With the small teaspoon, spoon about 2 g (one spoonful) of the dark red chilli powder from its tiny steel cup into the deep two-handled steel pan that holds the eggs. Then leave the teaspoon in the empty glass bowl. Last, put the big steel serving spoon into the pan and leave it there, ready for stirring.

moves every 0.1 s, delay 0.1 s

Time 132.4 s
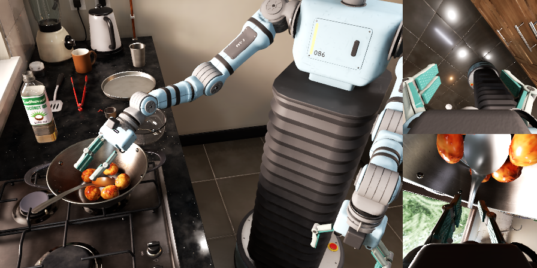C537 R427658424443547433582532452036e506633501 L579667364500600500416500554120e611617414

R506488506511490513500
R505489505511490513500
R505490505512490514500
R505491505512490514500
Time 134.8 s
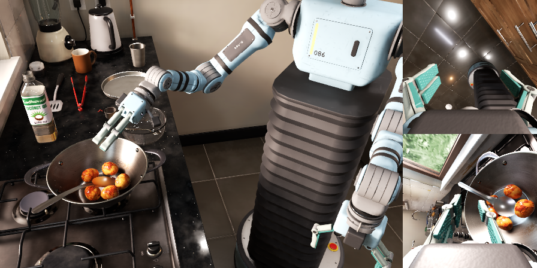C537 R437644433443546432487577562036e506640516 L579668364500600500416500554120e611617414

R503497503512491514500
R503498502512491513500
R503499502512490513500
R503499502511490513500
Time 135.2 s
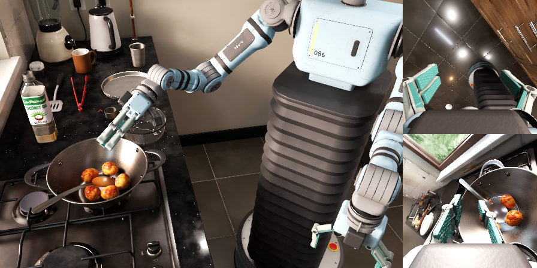C537 R439643434443546432465561571036e506640517 L579668364500600500416500554120e611617414

R503499502511491514500
R504499502511491513500
R504499502511491513500
R503499502512491513500
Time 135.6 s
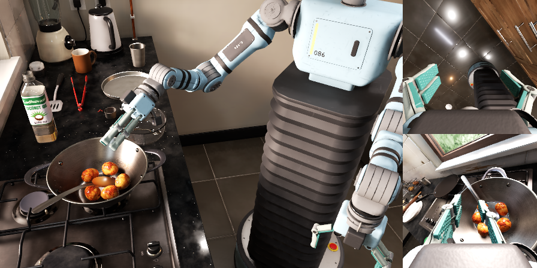C537 R440643435443545431445541573036e506640519 L579668364500600500416500554120e611617414

R503499502512491513500
R503498502511491513500
R503499502511491513500
R503499502511491513500
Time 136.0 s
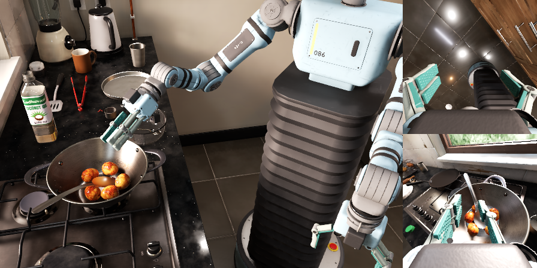C537 R441642436443545431430517569036e506641520 L579668364500600500416500554120e611617414

R503499502512491513500
R503499502512490514500
R503500501511490513500
R503500501511491513500
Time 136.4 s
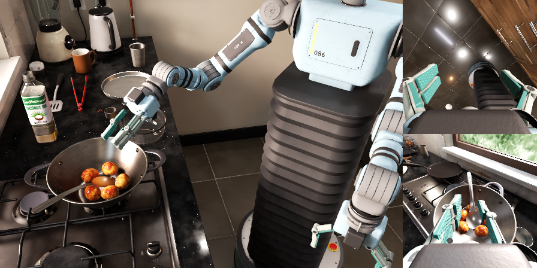C537 R443642437444546431420491559036e506641521 L579668364500600500416500554120e611617414

R503499502511491513500
R504499502512491514500
R503500502512491513500
R503500501511491513500
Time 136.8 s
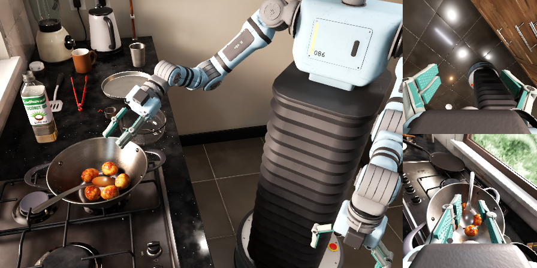C537 R444642438444546431418466545036e506641523 L579668364500600500416500554120e611617414

R503499502511491513500
R503499502511491513500
R503500502512491513500
R503500502512491513500
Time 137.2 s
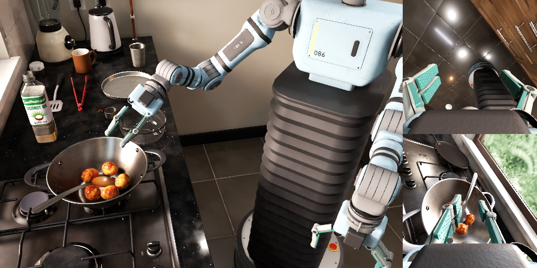C537 R445642438444546431421444527036e507641524 L579668364500600500416500554120e611617414

R503500501512490513500
R503500501511491513500
R503500502511491513500
R503500502511491514500
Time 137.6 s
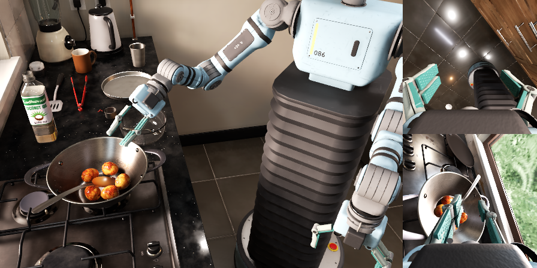C537 R446642439444546431432427506036e507642524 L579668364500600500416500554120e611617414

R503499502511491513500
R503499502512491513500
R503500502512490513500
R503500501512490514500
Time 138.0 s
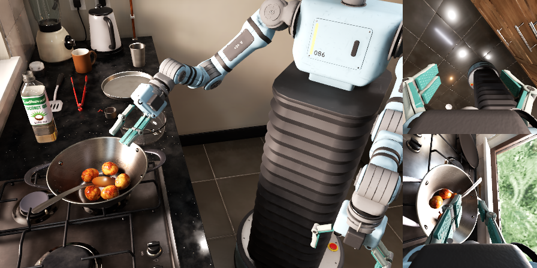C537 R447642440444547432448416485036e507642526 L579668364500600500416500554120e611617414

R503500501511491513500
R503500502511491513500
R503499502511491513500
R503499502511491513500
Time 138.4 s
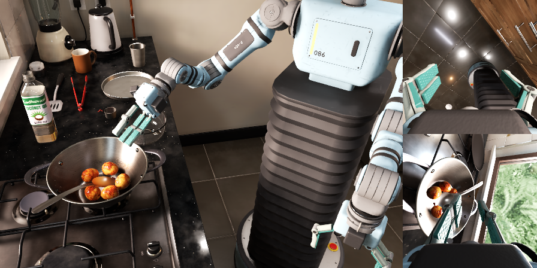C537 R449642441444547432469412465036e507642527 L579668364500600500416500554120e611617414

R503500501511491513500
R503500501512491514500
R503500501511492512500
R502500501506495507500
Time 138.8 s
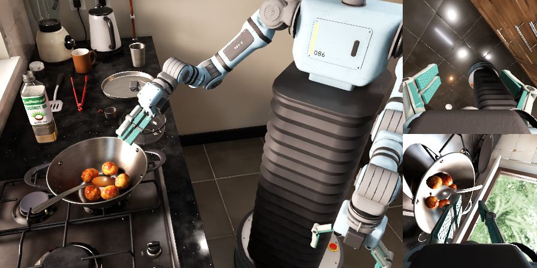C537 R450642441444547432491415449036e507643527 L579668364500600500416500554120e611617414

hold
hold
R501500501505496505500
R502500502510492510500
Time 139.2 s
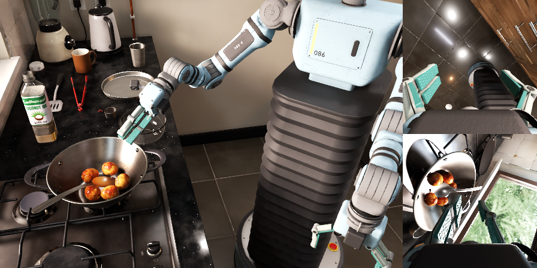C537 R450642441444547432497417445036e508643528 L579668364500600500416500554120e611617414

R503500502511491513500
R503500502511491514500
R503500501511491513500
R503500501512491513500
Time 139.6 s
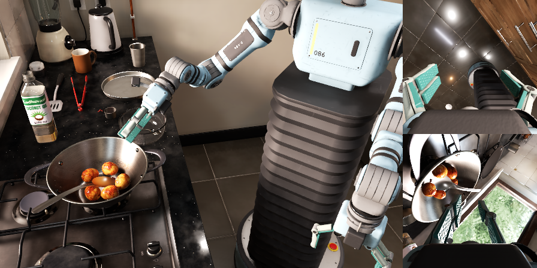C537 R451642442444547432520428434036e508643529 L579668364500600500416500554120e611617414

R503500501512491513500
R503500502511491513500
R503500502511491513500
R503500502511491513500
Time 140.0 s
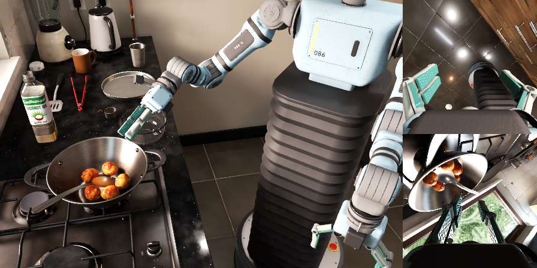C537 R452642443443547432542446427036e508643529 L579668364500600500416500554120e611617414

R503500502512491513500
R502500502512491514500
R502499501512491513500
R503499501512490513500
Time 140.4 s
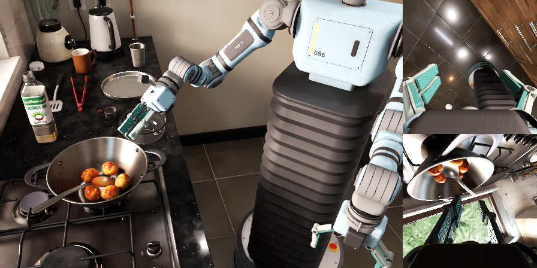C537 R453642444443547433560468427036e508643530 L579668364500600500416500554120e611617414

R503500501511490513500
R503500502511491513500
R503500502511491513500
R503500502511491513500
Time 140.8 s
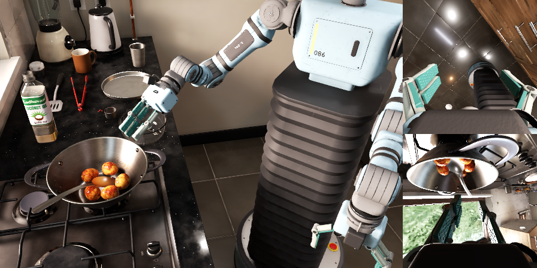C537 R455642444443547433573493432036e509644531 L579668364500600500416500554120e611617414

R502500501510492511500
R501500501508494509500
R501500501506495508500
R501500501505496506500
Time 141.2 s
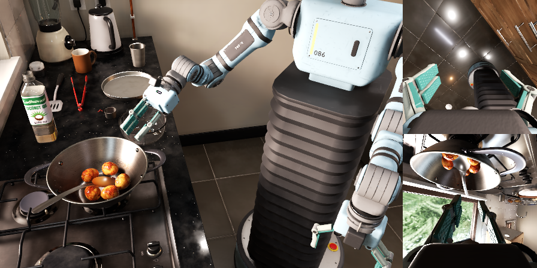C537 R455642445443547433580513441036e509644532 L579668364500600500416500554120e611617414

R501499500503498503500
R501499500501499501500
hold
hold
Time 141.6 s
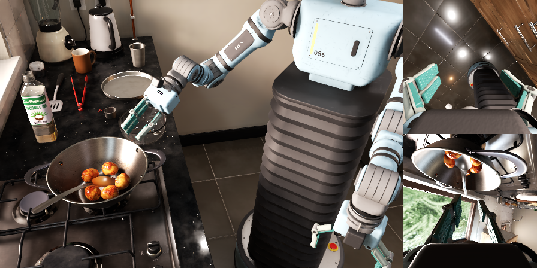C537 R456642445443547433581519444036e509644532 L579668364500600500416500554120e611617414

hold
hold
hold
R500500500
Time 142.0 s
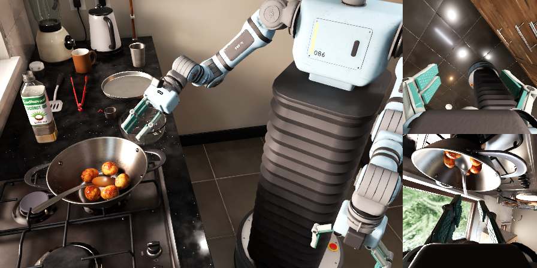C537 R456642445443547433581519444036e509644532 L579668364500600500416500554120e611617414

hold
hold
hold
hold
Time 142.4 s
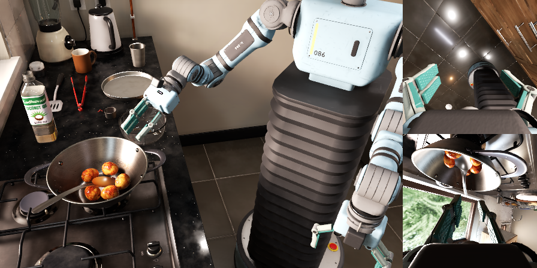C537 R456642445443547433581519444036e509644532 L579668364500600500416500554120e611617414

done
